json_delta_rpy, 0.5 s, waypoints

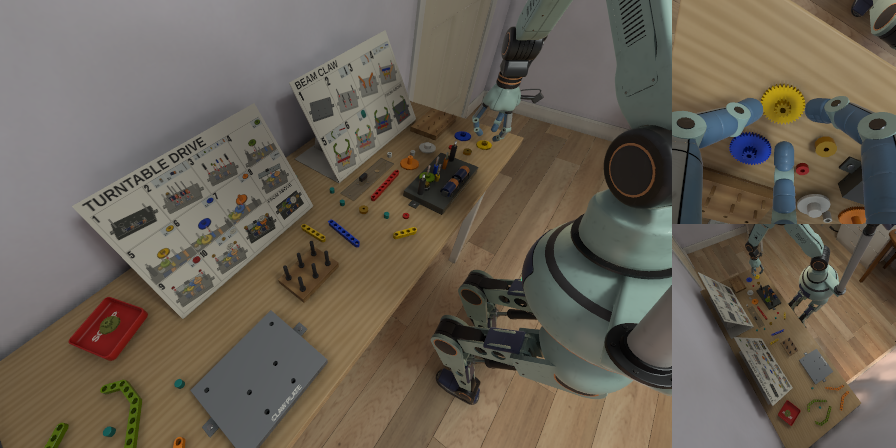R 282 -361 772, 0 0 -100, 8 100 0, 39, tips 0 -28 147, 24 14 147, -24 14 147. Base. Camera 108 572 1355, 44 -48 -76, -79 -62 -6

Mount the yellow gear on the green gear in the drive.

{"arm": {"position": {"x": 5.1, "y": 1.3, "z": -35.8}, "rotation": {"roll": -0.2, "pitch": -0.1, "yaw": 0.0}, "thumb": {"thumb_x": 0.0, "thumb_y": -0.1, "thumb_z": -0.5}, "index": {"index_x": 0.6, "index_y": -0.2, "index_z": -0.4}, "middle": {"middle_x": -0.1, "middle_y": 0.1, "middle_z": -0.2}}, "base": {"forward": 0.0, "left": 0.1, "turn_left": 0.0}}
